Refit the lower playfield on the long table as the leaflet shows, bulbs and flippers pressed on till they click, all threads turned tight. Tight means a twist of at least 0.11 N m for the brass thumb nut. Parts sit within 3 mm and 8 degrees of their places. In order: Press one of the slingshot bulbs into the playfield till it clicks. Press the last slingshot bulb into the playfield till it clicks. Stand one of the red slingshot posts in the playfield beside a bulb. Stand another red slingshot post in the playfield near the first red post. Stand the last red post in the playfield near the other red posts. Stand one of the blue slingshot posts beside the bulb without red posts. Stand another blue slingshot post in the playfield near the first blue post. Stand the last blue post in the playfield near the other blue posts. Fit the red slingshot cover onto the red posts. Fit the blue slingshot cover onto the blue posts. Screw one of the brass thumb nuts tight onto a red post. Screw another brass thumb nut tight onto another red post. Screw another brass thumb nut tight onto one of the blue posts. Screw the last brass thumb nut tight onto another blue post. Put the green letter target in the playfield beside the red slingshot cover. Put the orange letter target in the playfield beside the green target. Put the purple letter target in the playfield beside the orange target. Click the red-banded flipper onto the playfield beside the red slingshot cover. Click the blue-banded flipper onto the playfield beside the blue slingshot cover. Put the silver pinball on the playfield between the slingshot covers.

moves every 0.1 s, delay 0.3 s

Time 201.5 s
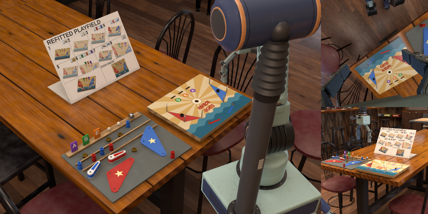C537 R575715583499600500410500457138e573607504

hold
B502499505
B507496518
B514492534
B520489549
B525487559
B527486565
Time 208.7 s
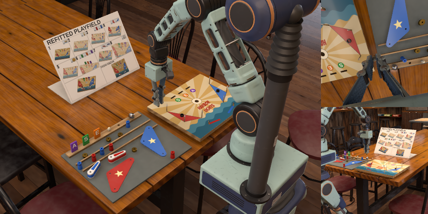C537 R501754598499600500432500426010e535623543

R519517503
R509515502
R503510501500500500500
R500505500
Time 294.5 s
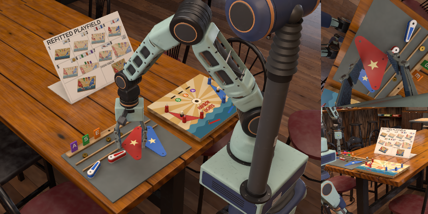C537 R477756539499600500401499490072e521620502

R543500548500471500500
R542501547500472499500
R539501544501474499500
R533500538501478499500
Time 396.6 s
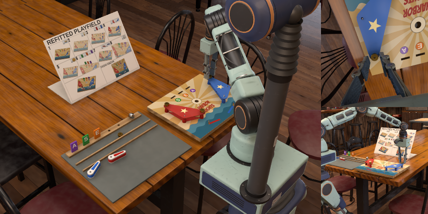C537 R555763664500600500439500421030e551661582

R501500499500443501500
R501500500500444500500
R501500500500443500500
R500500500500442500500
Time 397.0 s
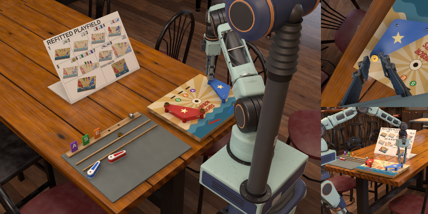C537 R555763663500600500521500402030e555659582

R501500501500446500485e510500501
R500500501500467500500
hold
hold
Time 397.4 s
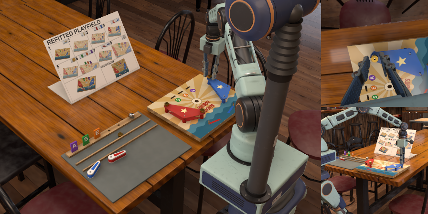C537 R556763663500600500588500453029e561657583

hold
R500499500500500501493
R500499500500504501504
R500499500500524500500
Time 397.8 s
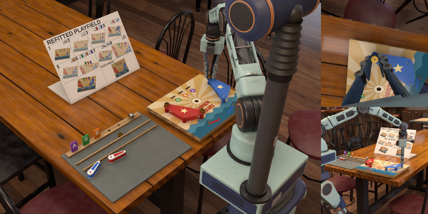C537 R556764663500600500596500471020e563658583

R500499500500546500500
R499499500500555500500
R499499500500556500500
R499499500500558500500
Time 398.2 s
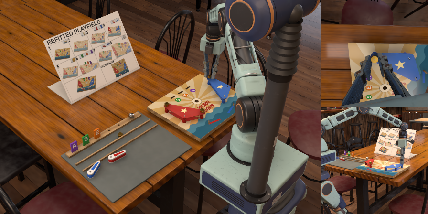C537 R556764663499600500585500447020e562658583

R499499500500557499500e484503498
R499499501500557499500
R499499501500558499500
R499499501500558500500
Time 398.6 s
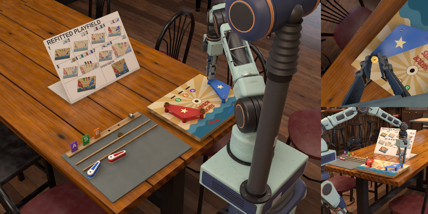C537 R556764663499600500515500401020e558658583

R499499501501557500500
R499499501501557500500e486505498
R499499502500558500500
R499499502500557499500
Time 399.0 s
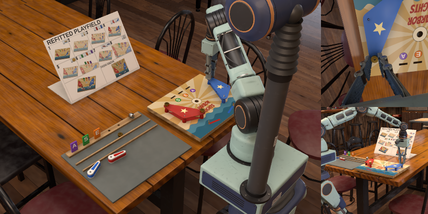C537 R556764663499600499434499425020e552660582

R500499502501556499500
R500499502501557499500
R500499502501557499500
R500499502501558499500
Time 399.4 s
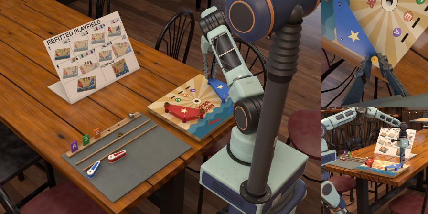C537 R556764663499600499400499502020e547663582

R501499502501557499500e489507499
R501499501501557500500
R501499501501557499500
R501499501500558499500
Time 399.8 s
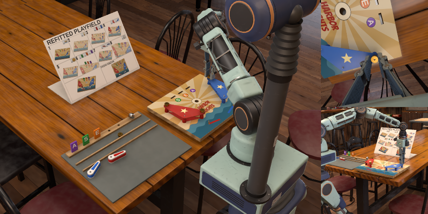C537 R556764663499600499438500579020e543665581

R501499501500556499500
R501499501500556500500e492509498
R501498500500553500500
R501498500500534499500
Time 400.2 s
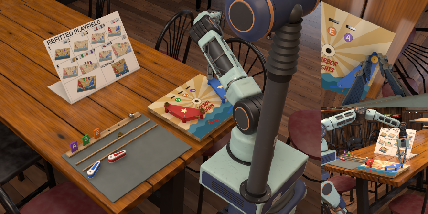C537 R555764663499600500520500598020e540668581

R501498500500512499500
hold
hold
hold
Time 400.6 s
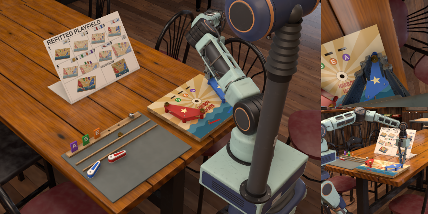C537 R556764663499600500573501568020e537671581

R501498500500500500510
hold
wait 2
R499502500500496500500
R499502499500476500500
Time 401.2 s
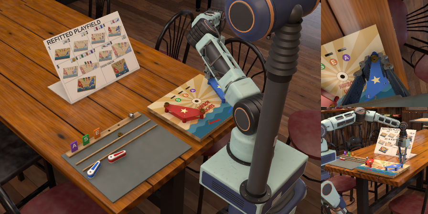C537 R556763663499600500573501568028e537671581

R500501499500454500500
R500500500500445500500
R500500501500443500500
R500500500500442500500e505494500
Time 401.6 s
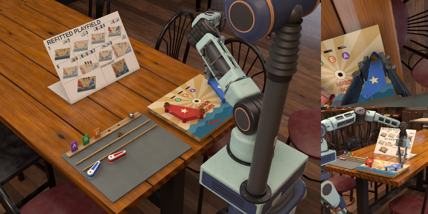C537 R556764663499600500562501579030e538670581

R500499500500442500500
R500500500500443500500
R500500500500443501500
R500500500500442501500e508494501
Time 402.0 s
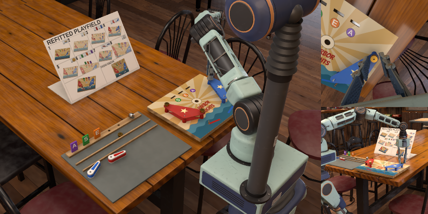C537 R556764663500600500481500598030e541667581

R500500500500443500500
R500500500500443500500
R500500500500443500500
R500500500500443500500
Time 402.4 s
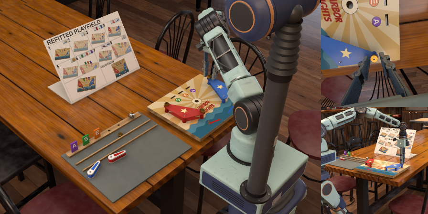C537 R556764663499600500413499549030e544664581

R500500500500443500500
R501499500500443500500e508497502
R500500500500443500500
R499501500500444500500
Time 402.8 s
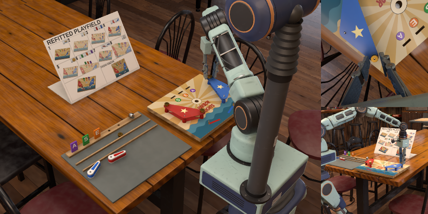C537 R556764663499600500407499464030e549661582

R500500500500443500500
R500499500500443500500
R500499500500443500500
R500500500500444500500
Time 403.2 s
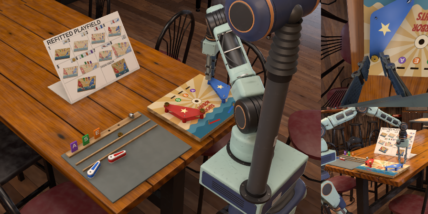C537 R556764663499600500468500405030e553660582

R500501500500443500500
R500500500500443500500e509499501
R500500500500447500484
R500500500500467500500
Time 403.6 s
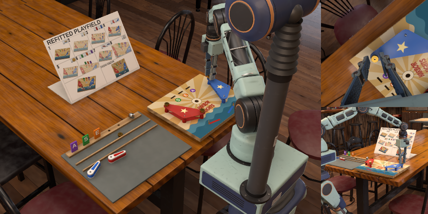C537 R556764663500600500551500414030e559658583

hold
hold
R500500500500500500500
R500500500500500500493
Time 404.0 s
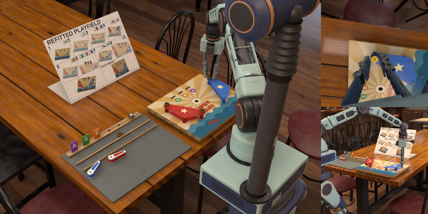C537 R556764663500600500595500469021e562658583

R500500500500504500504
R500500500500525500500
R500500500500546500500
R499500500500555500500
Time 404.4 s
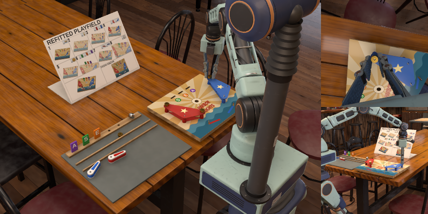C537 R556764663500600500596500471019e562658583

R499500500500557500500
R499500500500556500500
R499499500500557500500e485503499
R499499501500557500500
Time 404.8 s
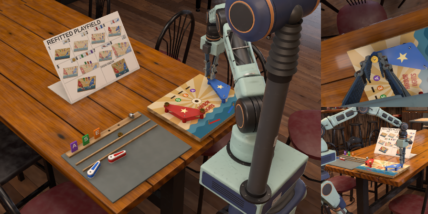C537 R556764663499600500563500423019e559658583

R499499501500557499500
R499499501500557499500
R499499501500558500500
R499499501501558500500
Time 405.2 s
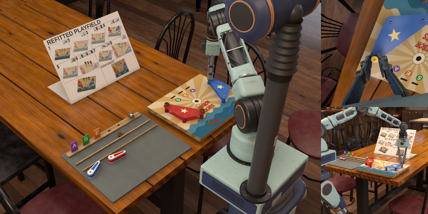C537 R556764663499600500482500402019e554659582

R499499501501557499500
R500499501500556499500e487508499
R500499501500557500500
R500499501501557500500
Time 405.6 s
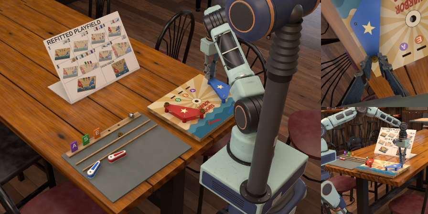C537 R556764663499600500413499451019e549661582

R500499501501558499500
R500499501500558499500
R500499501500557500500
R501499501501557500500
